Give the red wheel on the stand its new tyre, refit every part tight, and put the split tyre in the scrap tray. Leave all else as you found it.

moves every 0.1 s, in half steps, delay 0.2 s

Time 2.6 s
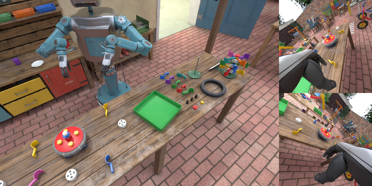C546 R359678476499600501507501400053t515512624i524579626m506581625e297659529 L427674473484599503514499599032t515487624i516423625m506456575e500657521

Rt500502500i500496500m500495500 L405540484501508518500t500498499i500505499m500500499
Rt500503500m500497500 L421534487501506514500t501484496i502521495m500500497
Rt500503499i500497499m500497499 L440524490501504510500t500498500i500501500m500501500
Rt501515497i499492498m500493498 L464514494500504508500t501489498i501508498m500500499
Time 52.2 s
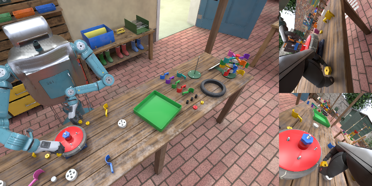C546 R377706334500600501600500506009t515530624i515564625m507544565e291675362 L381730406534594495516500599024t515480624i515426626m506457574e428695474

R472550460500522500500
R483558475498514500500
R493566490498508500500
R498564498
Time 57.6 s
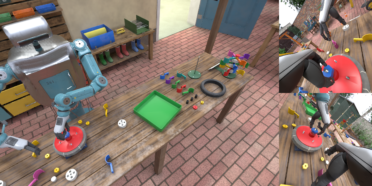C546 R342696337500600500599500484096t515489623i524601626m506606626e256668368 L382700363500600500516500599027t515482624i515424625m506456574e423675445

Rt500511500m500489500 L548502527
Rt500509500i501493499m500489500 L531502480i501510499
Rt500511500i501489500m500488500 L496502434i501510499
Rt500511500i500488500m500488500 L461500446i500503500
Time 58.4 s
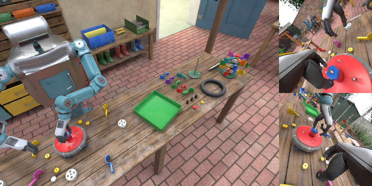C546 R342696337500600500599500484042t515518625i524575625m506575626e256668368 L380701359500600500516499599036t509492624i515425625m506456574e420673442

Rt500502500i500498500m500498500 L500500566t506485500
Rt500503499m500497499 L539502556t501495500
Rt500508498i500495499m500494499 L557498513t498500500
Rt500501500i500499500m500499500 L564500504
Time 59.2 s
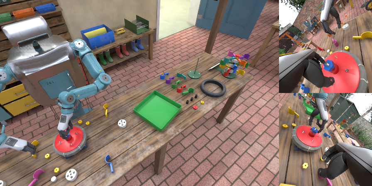C546 R342696337500600500599500484032t515523624i524570625m506570625e256668368 L389700367500600500516500599029t515482624i515419625m506456574e430673449

L445500487i500499500
L436500496e471492478
L433500488t507495500i500498500e474478472
L461500522t509488500e508492500
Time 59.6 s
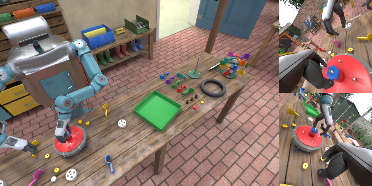C546 R342696337500600500599500484034t515522625i524571625m506571625e256668368 L382700359500600500516500599033t508489624i515426625m506456574e422670441

L500500566t506485500
L539502554t502495500
L555498513t499500500
L564500504t498502500
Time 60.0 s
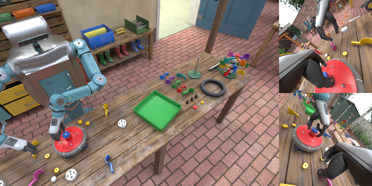C546 R342696337500600500599500484034t515522625i524571625m506571625e256668368 L377700366500600500516500599025t517480624i515424625m506456574e427671445

L569502514i498507500
L539502480i499513499
L498500434i501513499
L461498444i501503500
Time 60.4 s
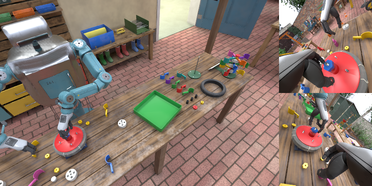C546 R342696337500600500599500484034t515522625i524571625m506571625e256668368 L389700367500600500516500599028t515481624i514420626m506456574e432670448

L445500487i500498500
L436500496
L433500488t508496500i500498500e470484472
L459500522t510488501e512484499
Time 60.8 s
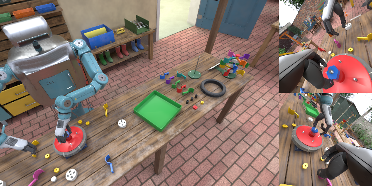C546 R342696337500600500599500484034t515522625i524571625m506571625e256668368 L382700359500600500516500599033t508489624i515426625m506456574e424668441

L502500566t507485500e548502533
L539500554t501494500
L555500513t498500500
L564502504
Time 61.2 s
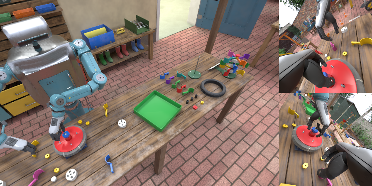C546 R342696337500600500599500484034t515522625i524571625m506571625e256668368 L377700366500600500516500599025t518480624i515424625m506456574e429667444

L569502514t498502500i498506500
L539502480i499512500
L498500434i500512500
L461498444i500503500
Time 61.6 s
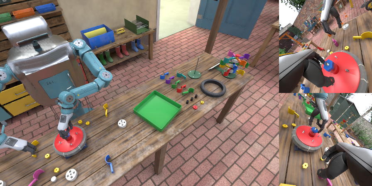C546 R342696337500600500599500484034t515522625i524571625m506571625e256668368 L389700367500600500516500599028t515481624i515420626m506456574e434667448

L445498487i500499500
L436498496t502499500
L433498488t507495500
L459500522t510488500e498504500
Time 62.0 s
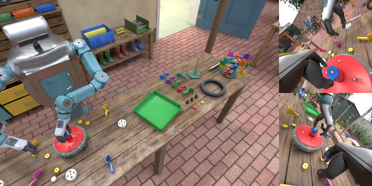C546 R342696337500600500599500484034t515522625i524571625m506571625e256668368 L382700359500600500516500599033t508489624i515425626m506456574e425665441

L500500566t507484500
L539500554t502494500
L557498513t499500500
L566502504t498502500
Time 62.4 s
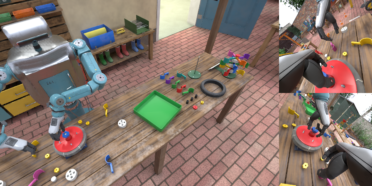C546 R342696337500600500599500484034t515522625i524571625m506571625e256668368 L376700366500600500516500599025t517480624i515425626m506456574e429667444

L569502514t498502500
L539502480i499512499
L498502434i500512499
L461500446i501503500
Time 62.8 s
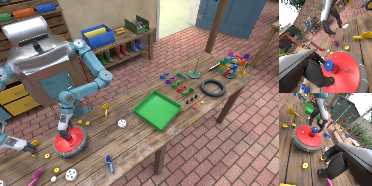C546 R342696337500600500599500484034t515522625i524571625m506571625e256668368 L389700367500600500516500599028t516481624i515420626m506456574e434666448

L445498489i501499500
L436498496i500498500
L433498486t507496500
L459498522t510489500e498504500
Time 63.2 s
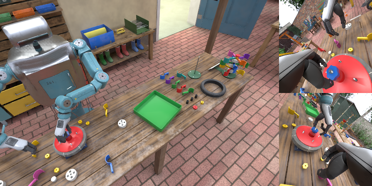C546 R342696337500600500599500484034t515522625i524571625m506571625e256668368 L382700359500600500516500599032t508488624i515425625m506456574e426665441

L502500566t506486500e542514537
L539502554t501495500
L557500513t498500500
L564502506
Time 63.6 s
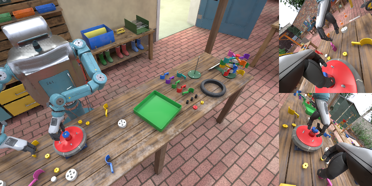C546 R342696337500600500599500484034t515522625i524571625m506571625e256668368 L377700366500600500516500599025t518481624i515425625m506456574e429667444

L565502516
L533500480i501511500
L494500432i501509500
L461500444i501502500
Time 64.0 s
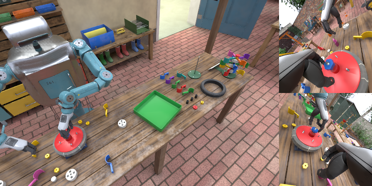C546 R342696337500600500599500484034t515522625i524571625m506571625e256668368 L389700367500600500516500599028t515482624i514422625m506456574e434666448

L445500489i500499500
L436498498i500498500
L437500486t506494500
L467500520t504489500i500499500e500504502
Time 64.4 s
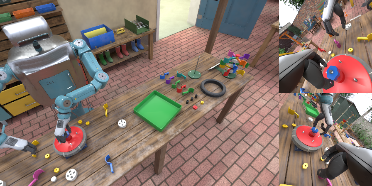C546 R342696337500600500599500484034t515522625i524571625m506571625e256668368 L381700360500600500516500599033t511489624i515426625m506456574e425665441

L506500568t501490499e544514537
L539500556t499497500e550510541
L555500511t499501500
L564502504t498502500
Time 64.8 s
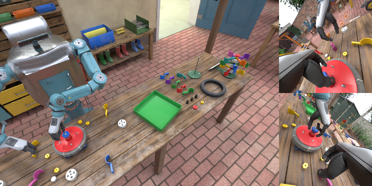C546 R342696337500600500599500484034t515522625i524571625m506571625e256668368 L378700367500600499516501599025t517480624i516422625m506456574e429667444

L563502520i499507500
L532500498t499501500i500511500
L494500462t500498500i501500500
L468500462t500496500i500493500
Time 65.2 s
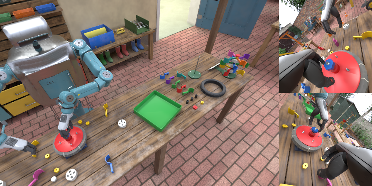C546 R342696337500600500599500484034t515522625i524571625m506571625e256668368 L389700368500600500516500599028t515482624i514421626m506456574e435666449

L459500487
L472498504t500497500
L488500503t500501500
Lt500498500i501505500
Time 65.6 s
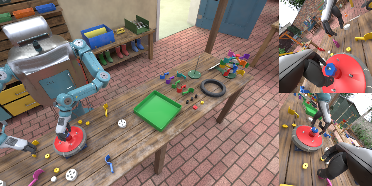C546 R342696337500600500599500484034t515522625i524571625m506571625e256668368 L382700362500600500516500599027t515479624i515417626m506456574e429666444

Lt500492498i501510499m500500497
Lt501486497i501515498
Lt501486497i501512498m500500497
Lt501484497i501511498m500500497
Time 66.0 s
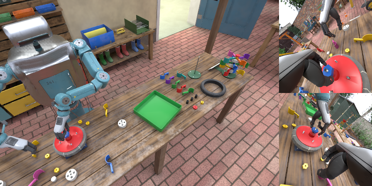C546 R342696337500600500599500484034t515522625i524571625m506571625e256668368 L382700363500600500516500599022t515477624i515424625m506456572e429666444

Lm500500497
Lt501484497m500500497
Li501511498m500500497
L500496498m500500497
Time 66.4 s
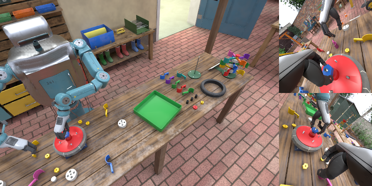C546 R342696337500600500599500484034t515522625i524571625m506571625e256668368 L382700363500600500516500599019t515476624i515426625m506456569e429666444

L500482498m500500497
R502500502 L500466498
R515498509 L500456498m500499498
R533494520 L506456496
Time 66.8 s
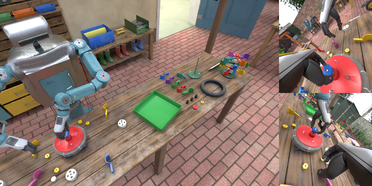C546 R342696337500600500599500484034t515522625i524571625m506571625e256668368 L382698363500600500516500599019t515476624i515426625m506456565e429664443

R554492533 L524466493500498500500
R569490544 L549484493500496500500
R581488553 L575504489500496500500
R585488555 L595518486500494500500e532496526
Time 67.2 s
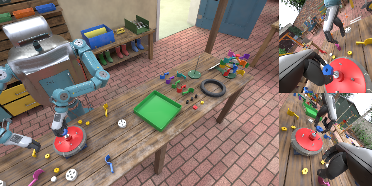C546 R350695342500600500599500484034t515522625i524571625m506571625e264672366 L385690362500600500515500599019t515474624i515425625m506455564e431661443

R587488555 L603526484500492500500e530498526
R587488555 L603528484500494500500e525500524
R583492553 L591538485500494500500e515508519
R575500549 L577550487498494500500e509514517
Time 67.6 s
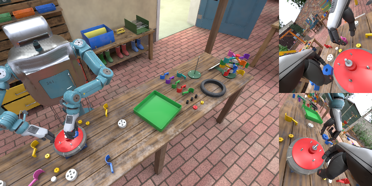C546 R368692354500600500599500484034t515522625i524571625m506571625e282676363 L405694359500600500510500599019t515474624i515425625m506455563e437661448

R550524533 L553560491
R525548516 L530566496500498500500
R506550504 L512570497
R500540500 L502574498
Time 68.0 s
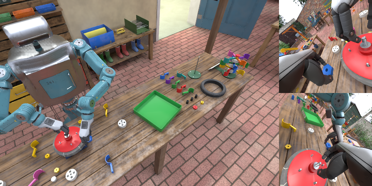C546 R381695362500600500599500484034t515522625i524571625m506571625e293679365 L419705357500600500507500600019t515474624i515425625m506455563e438664451

R500528500 L500574500
R500520500t500504500i500497500m500498500 L500570500
R498512500t500507500i500495500m500495500 L500560500
R498506500i500495500 L500548500
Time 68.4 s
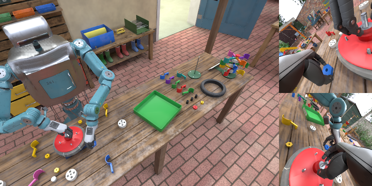C546 R382703363500600500599500484034t515522625i524571625m506571625e291682367 L420720357500600500507500600019t515474624i515425625m506455563e434671451

R500502500t500506500i500495500m500495500 L500532500
Rt500505500i500495500m500495500 L500522500t501489498i501510499m500500499
Rt500500499i500495500m500495500 L500512500t500496499i500503500m500500499
Rt500503499i500499500m501500500 Lt500501500i500499500m500500501
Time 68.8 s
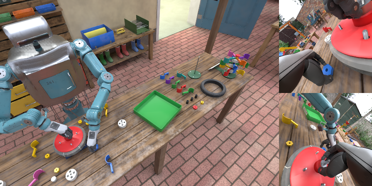C546 R382704363500600500599500484021t515529625i524565625m506565625e291682367 L420730357500600500507500600019t515474624i515425625m506455563e432674451

Rt501509498i499498499m500498499 Lt500502500m500500501
Rt501516496i499496498m500496498 Lt500502500i500499500
Rt502518495i499493498m499493497 Lt500502500i500498500
Ri499493498 L500498500t500507500i500494500m500500501
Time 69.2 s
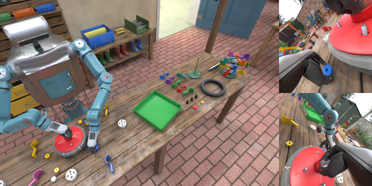C546 R382704363500600500599500484019t515529625i524564625m506564625e291682367 L420731357500600500507500600022t515476624i515423625m506455564e432674451

Ri499492498m500493497 L500482500t500511500i500493500m500501505
L500464504i500496500m500500506
Ri499493498 L499452520500502500500i500500501m500500506
L500448540i500502500m500500505e542486535
